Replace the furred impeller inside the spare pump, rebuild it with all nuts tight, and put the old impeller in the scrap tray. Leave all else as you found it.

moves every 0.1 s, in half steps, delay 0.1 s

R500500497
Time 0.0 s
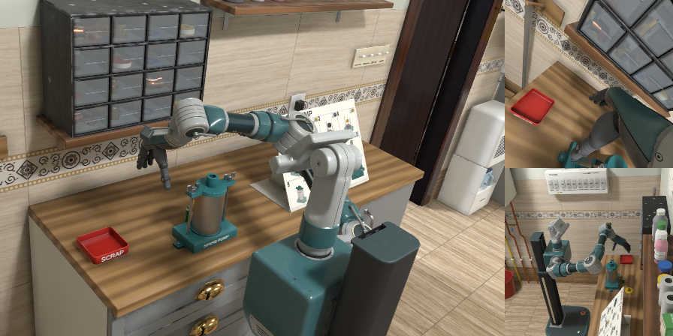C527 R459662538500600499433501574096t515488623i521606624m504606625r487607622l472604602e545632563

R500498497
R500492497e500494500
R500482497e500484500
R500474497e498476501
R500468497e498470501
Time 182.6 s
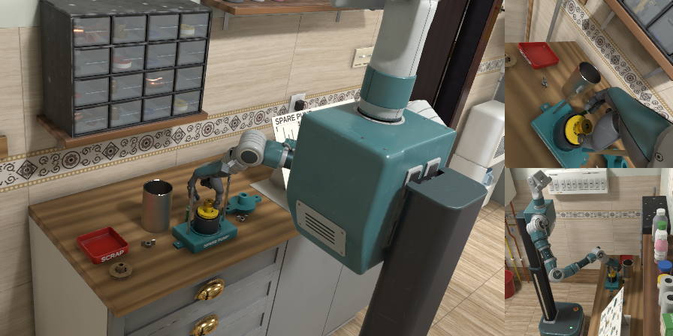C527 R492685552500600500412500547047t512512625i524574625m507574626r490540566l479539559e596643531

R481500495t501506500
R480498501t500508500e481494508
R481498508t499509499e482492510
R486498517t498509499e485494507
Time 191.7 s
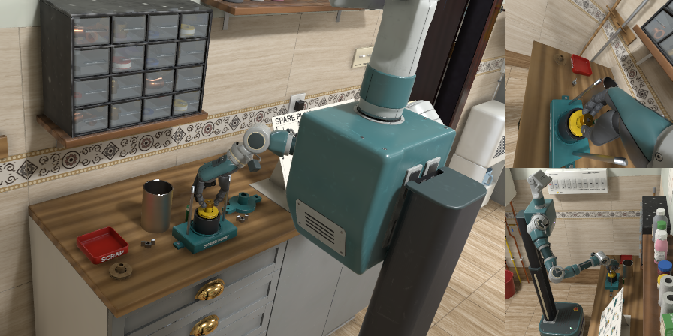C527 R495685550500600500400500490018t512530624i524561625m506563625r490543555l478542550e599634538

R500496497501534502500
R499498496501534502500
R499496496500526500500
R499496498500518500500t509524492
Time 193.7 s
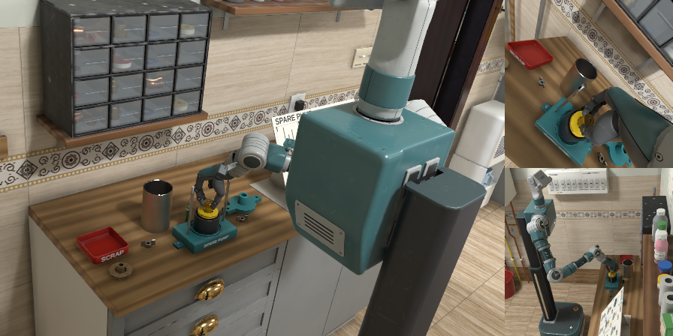C527 R495685550500600500420500559017t515530624i523559625m507564625r490543555l478542550e598645529

R503498500502512499500
R503498500502514499500
R503496500502514499500t507522492i499492497m499486494
R503496500500512500500t508524491i499491497m500485493
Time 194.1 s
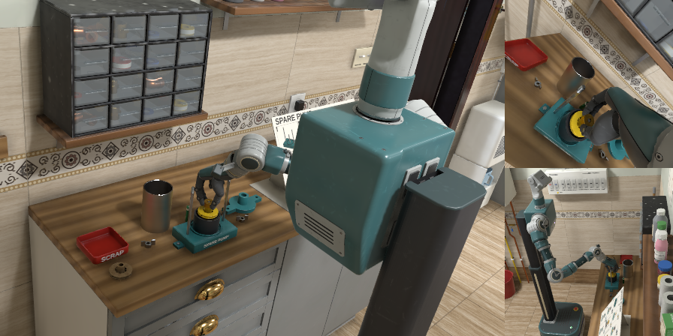C527 R495685550500600500424500566017t515530624i523559624m506564625r490543555l478542550e597646527

R503496500500512500500
R500498497500498500500i498491497
Rm498484493
hold
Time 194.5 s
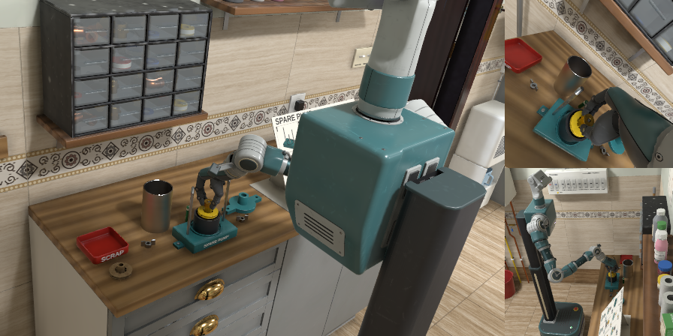C527 R495685550499600500428500569016t514530624i524559624m508565625r490543555l478542550e596647526

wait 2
Rt506520493i498493497m499487494
Rt503508498i499497499m499495498
Rt500499500i500501500m500501500
Ri500501500m500501500
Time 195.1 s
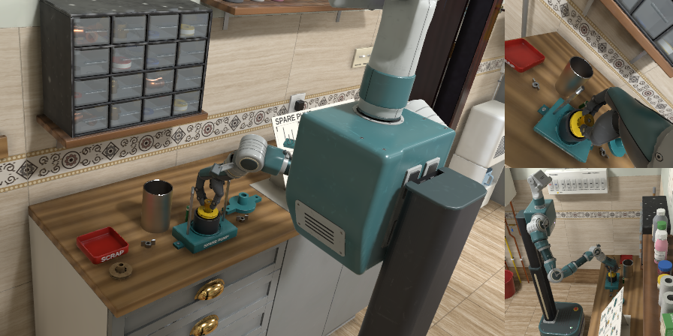C527 R495685550499600500426499568018t514530624i524559625m507565625r490543555l478542550e596647527

Rt501499500i500502500m500502500
Rt501499500i500502500m500502500
Rt500496500i500506500m500505500r500499501l500500501
Rt500493500i500511500m500505500r500498504l500498504
Rt500494500l501497504
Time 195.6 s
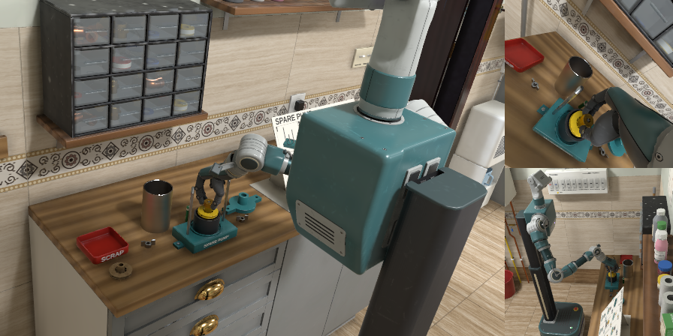C527 R495685550500600500427500568024t515527624i524564625m507569626r490543556l478542551e596647527

Ri500505500m499502500r500499506l500499503
Rt500499500l501498503
R499486496l501498503
R497472497t500498501i500502501m500502500r500500502l501499503
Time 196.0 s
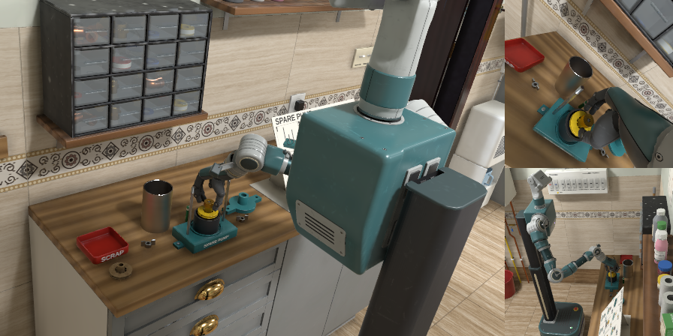C527 R495685550500600500427500568036t515521624i524572625m506572626r490541562l478539555e596647527

R483452504500502500500t500492501i500508501m500508500r500500502
R466444513502504499500t500487500i500513500m500513500r500500502
R440452522502506499500t500484500i500516500m500516500r500500502l500501501
R422474529500510500500t500483500i500517500m500517500
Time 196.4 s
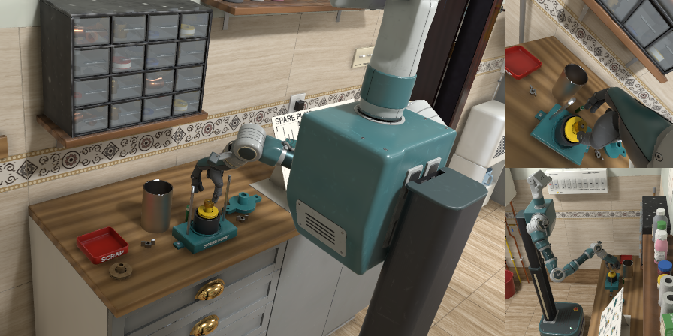C527 R492677551500600500427500569051t515514625i524580626m506580626r490541565l479538558e591646529

R408492530500510500500t501482499i499514500m500517499l500500501
R405498527500510500500t501485498i500512499m500515499
R411504512502508499500i500509498
R418508496t500496499
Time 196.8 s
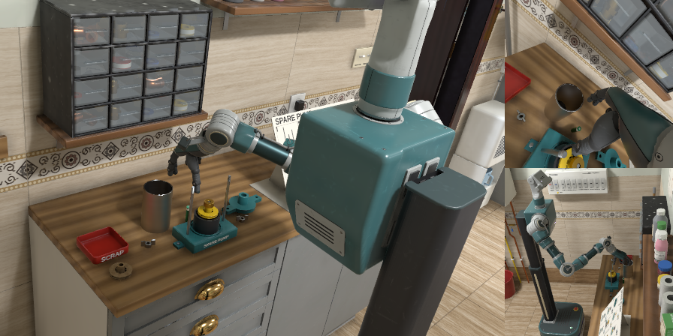C527 R475674558500600500432501573094t515492624i524600626m506602625r490541566l478539559e572644530

R436510483
R456508482i500501500
R478504487
hold
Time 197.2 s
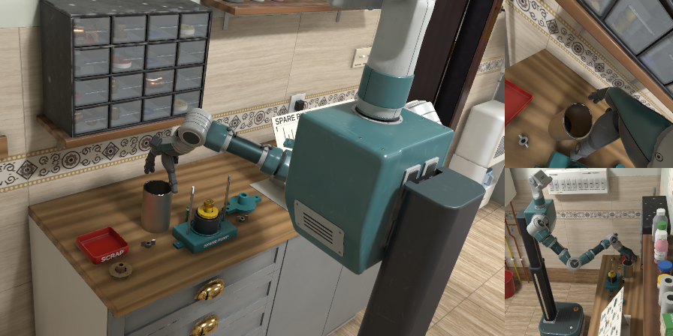C527 R461676556501600500433501574096t515488623i524606624m506606625r490541566l478539559e559642527

hold
hold
R500518497e504500502
R500534497500500503500
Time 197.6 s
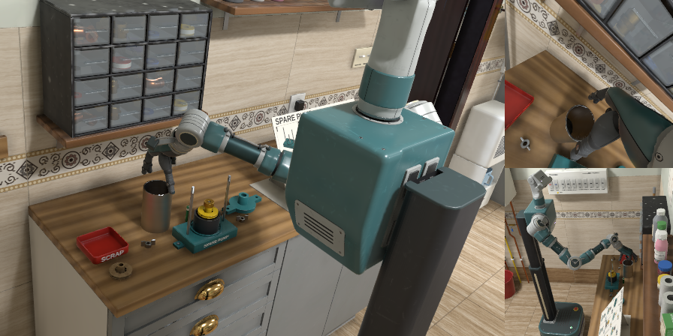C527 R460676556501600500433500575096t515488623i524606624m506606625r490541566l478539559e558642527

R500544497
R500540497
R499526496
hold
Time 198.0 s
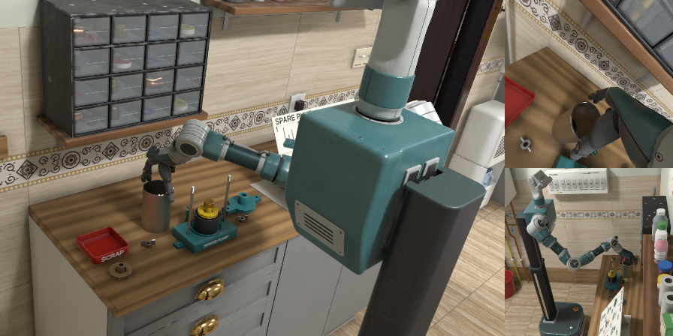C527 R460683556500600500433500575096t515488623i524606624m506606625r490541566l478539559e560644525

R500500497
Rt500503501i500495501m500496500
Rt500505501i500492501m500494500
Rm500494500
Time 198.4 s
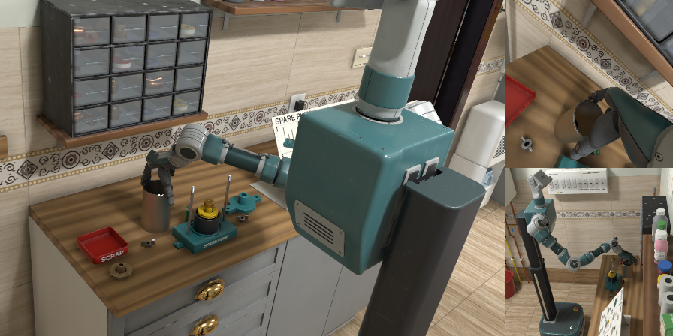C527 R460685556500600500433500575096t515488623i524604625m506605625r490541566l478539559e560644525

Rt500505500i500495500m500494500
Rt500506500i500495500m500494500
Rt500506500i500495500m500494500
Rt500506500i500495500m500494500
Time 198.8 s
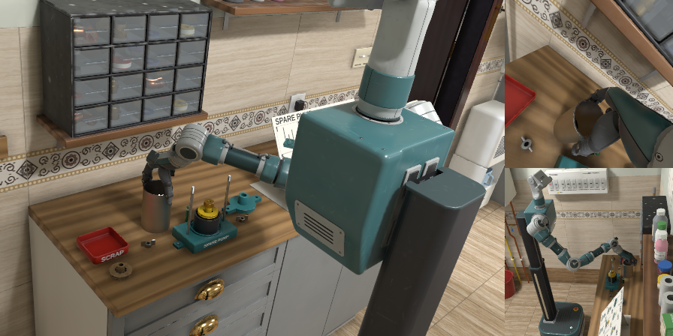C527 R460685556499600500433500575085t515496624i524595625m506597625r490541566l478539559e560644525

Rt500506500i500495500m500494500
Rt500506500i500500501m500499500
Rt500502500i500499500m500499500
Rt500515500i499492500m500493500r500500499l501501499
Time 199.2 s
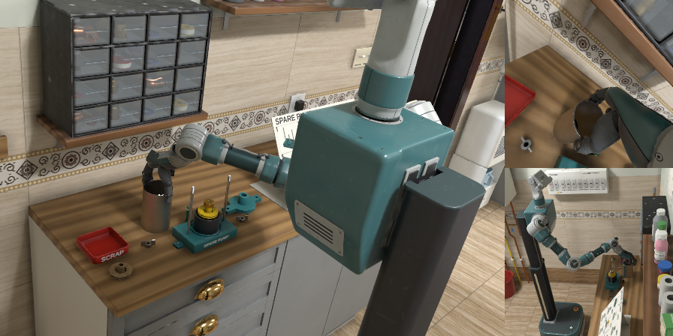C527 R460685556499600500433500575076t515502624i524593626m506593625r490541566l478539559e560644525

Rt501528499i499484500m500485499r500500497l501501498
Rt502538495i499479499m500480497l501500497
Rm500481498r500500497l501500497
Rt502538494i498479499m500480497r500500497
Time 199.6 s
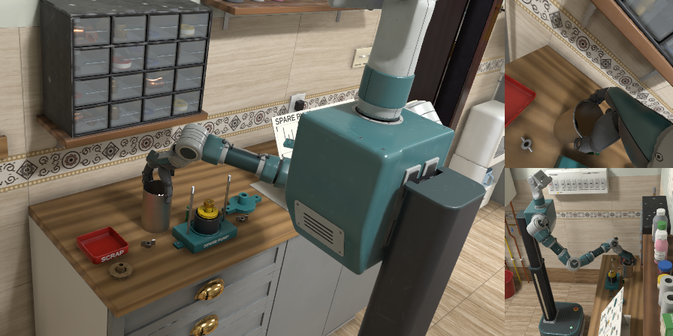C527 R460685556500600500433500575072t516504624i524591625m506591625r490541563l479539557e560644525

Rr500500497l500500498
Rr500500497l500500498
hold
R503490500r500501497l500501498
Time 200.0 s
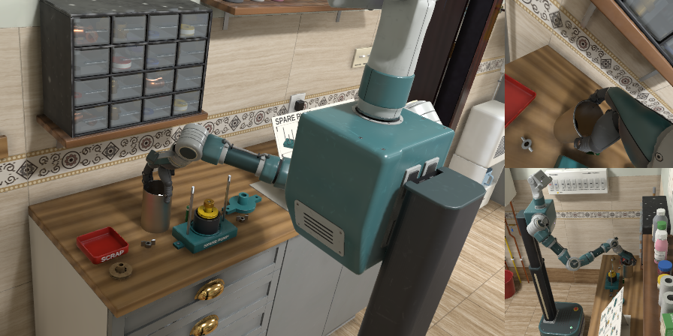C527 R460685556500600500433500575072t516504624i524591625m506591625r490541560l479539554e560644525

R511474504
R520448512
R531420518r500501498l500501499
R537398526
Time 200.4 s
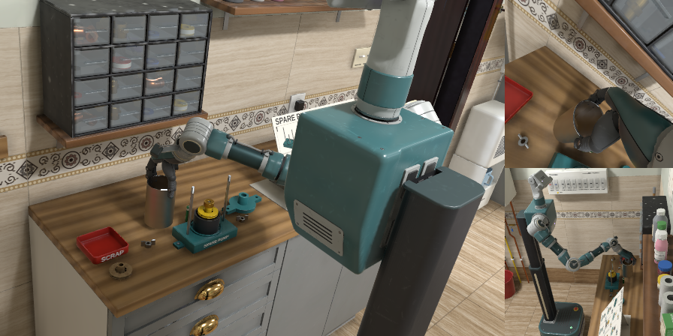C527 R463679558500600500433500575072t516504625i524591625m506591625r490541558l479540552e562644527

R542390528
R543390529e522462542
R544392528e521460540
R551396517e525464536
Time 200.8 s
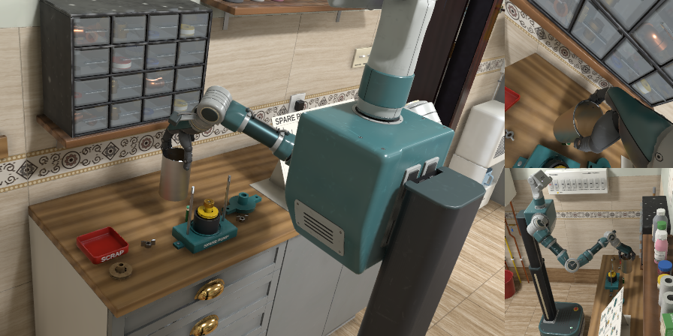C527 R472659564499600500433499574072t516504625i524591625m506591625r490542556l478541552e566638534

R561404498e532474528
R571426469e542488519
R578456440e555506506
R575488427
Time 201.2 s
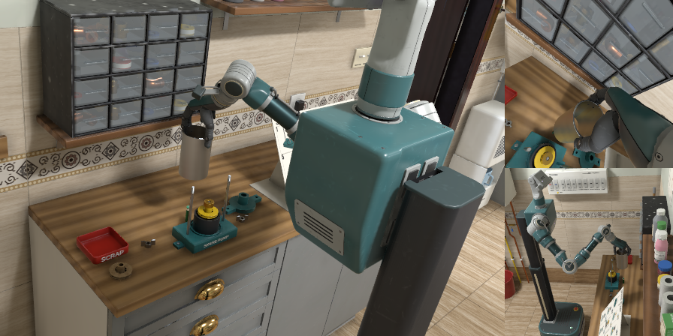C527 R484643563499600500433499574072t516504625i524591625m506591625r490542556l478541551e573633539

R561514430
R541536450
R521556472
R507566489
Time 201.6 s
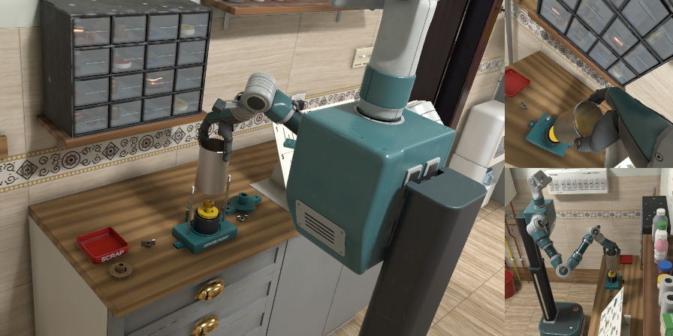C527 R495647551499600500433499574072t516504625i524590625m506591625r490542556l478541551e584638537

R500570497
R499564496
R500554494
R500534497
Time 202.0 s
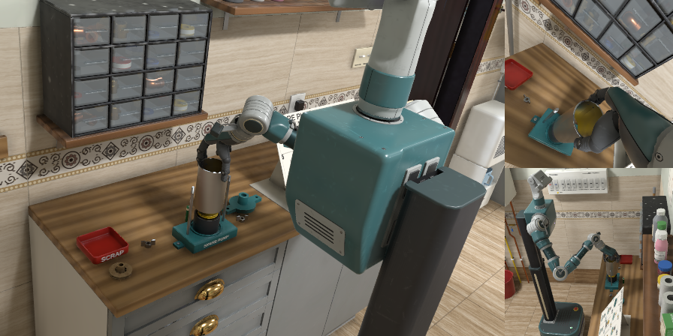C527 R495661551500600500433500575072t516504625i524590625m506591625r490542556l478541551e589643532

R500514497
hold
hold
hold
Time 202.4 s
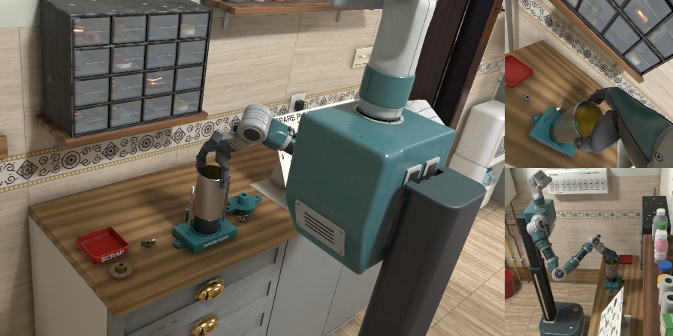C527 R495664551499600500433500575072t516504625i524590625m506591625r490542556l478541551e591644531

hold
R499496496502498499500
R499500496
R499504496
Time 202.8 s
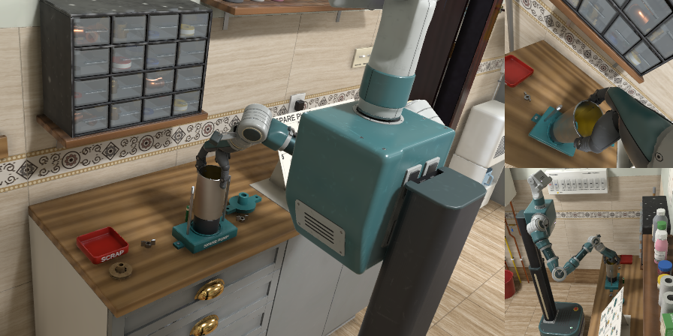C527 R495665550500600500433500574072t516504625i524590625m506591625r490542556l478541551e591644531

R500506497
R500506497
R500506497
R500506497
